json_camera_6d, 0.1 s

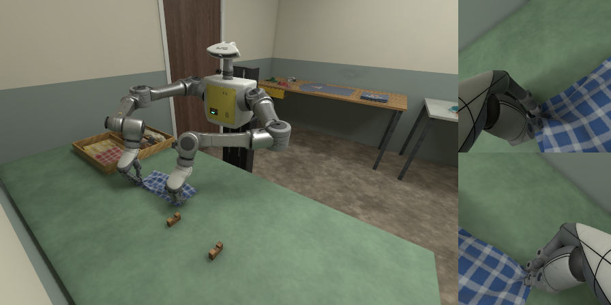R -403 118 909, 14 75 65, -50 62 -60, 0, tips 18 47 135, 27 54 136, 8 54 137, -11 52 132. L -196 172 823, 8 72 68, 52 -61 59, 0, tips 19 -52 131, 27 -61 136, 6 -51 132, -11 -53 131. Base. Camera 1410, 3 -87 -50
{"right": {"position": [-0.403, 0.118, 0.909], "rotation": [0.854, 0.240, -0.461, -0.500, 0.620, -0.604], "gripper": 0.000, "thumb": [0.018, 0.047, 0.135], "index": [0.027, 0.054, 0.136], "middle": [0.008, 0.054, 0.137], "ring": [-0.011, 0.052, 0.132]}, "left": {"position": [-0.196, 0.172, 0.823], "rotation": [-0.851, -0.311, 0.423, 0.520, -0.615, 0.593], "gripper": 0.000, "thumb": [0.019, -0.052, 0.131], "index": [0.027, -0.061, 0.136], "middle": [0.006, -0.051, 0.132], "ring": [-0.011, -0.053, 0.131]}, "base": [0.000, 0.000, 0.000]}

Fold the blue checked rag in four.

{"right": {"position": [-0.403, 0.118, 0.909], "rotation": [0.854, 0.240, -0.461, -0.500, 0.620, -0.604], "gripper": 0.000, "thumb": [0.020, 0.066, 0.125], "index": [0.023, 0.045, 0.131], "middle": [0.006, 0.050, 0.132], "ring": [-0.011, 0.056, 0.132]}, "left": {"position": [-0.196, 0.173, 0.822], "rotation": [-0.851, -0.311, 0.423, 0.519, -0.615, 0.593], "gripper": 0.000, "thumb": [0.019, -0.061, 0.126], "index": [0.023, -0.049, 0.131], "middle": [0.007, -0.055, 0.133], "ring": [-0.011, -0.057, 0.132]}, "base": [0.000, 0.000, 0.000]}
